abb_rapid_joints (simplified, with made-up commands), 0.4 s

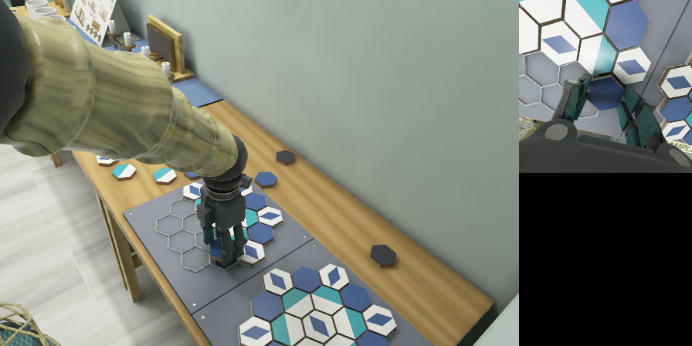R joints 149 43 6 117 -61 -47 36, 626 -415 859, 1 0 -100, -8 -100 0, 55. Torso joints 546. Base. Camera 304 -825 1488, 55 54 -64, 74 -67 6
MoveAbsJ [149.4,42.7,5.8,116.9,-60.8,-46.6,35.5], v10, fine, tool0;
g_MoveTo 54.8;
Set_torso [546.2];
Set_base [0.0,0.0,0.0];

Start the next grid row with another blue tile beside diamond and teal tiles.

MoveAbsJ [148.8,42.6,5.7,116.8,-61.1,-45.9,35.8], v20, fine, tool0;
g_MoveTo 53.0;
